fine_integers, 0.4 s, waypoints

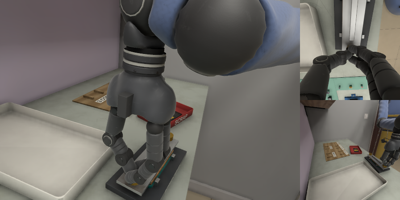R 888 44 74, 1 0 -100, -82 57 -1, 0, tips 0 -6 175, 15 4 177, -15 6 177. Base. Camera 919 308 318, -16 -91 -39, -99 13 11
88802,4438,7427,-14539,27748,-16,0,0,-559,17465,1517,396,17664,-1517,573,17689,0,0,0

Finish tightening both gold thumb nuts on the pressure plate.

88938,4434,7264,-14665,27690,6,0,0,-50,17296,1517,-4,17464,-1517,-27,17489,5,-9,-6
